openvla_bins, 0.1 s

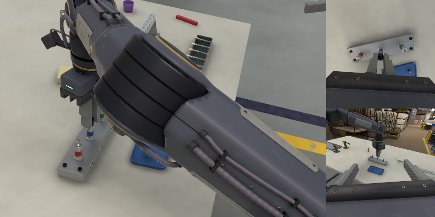R 300 -153 809, -99 13 -10, -17 -75 64, 110. L -141 19 840, -11 78 62, 53 -48 70, 13. Camera 629, 11 -78 -62

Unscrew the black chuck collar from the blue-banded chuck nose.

128 128 128 128 128 128 255 128 128 128 133 95 101 0
